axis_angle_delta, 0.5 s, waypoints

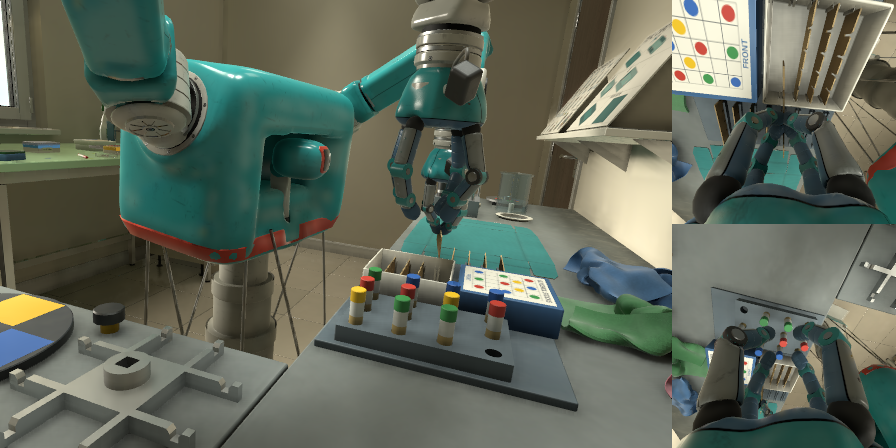R 416 -248 186, 0 0 -100, -92 39 0, 31, tips 0 -22 123, 22 0 123, 0 22 123, -22 0 123. L 379 21 111, -1 2 -100, -51 -86 -1, 1, tips 0 7 122, 7 0 122, 0 -7 122, -7 0 123. Base. Camera 508 -655 250, -42 88 -22, 89 44 8

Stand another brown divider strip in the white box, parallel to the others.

right position: 0.0 -0.1 0.0; gripper: 3.1; thumb: 0.0 -0.1 0.0; index: 0.0 0.0 0.0; middle: 0.0 0.0 0.0; ring: 0.0 0.0 0.0
left position: 1.0 -5.6 -1.2; rotation: -0.03 -0.10 0.99 4.1; gripper: 0.0; thumb: 0.0 -1.3 -0.8; index: -1.8 0.0 -1.2; middle: 0.0 1.6 -1.1; ring: 1.9 0.0 -1.3
base: 0.0 0.0 0.0
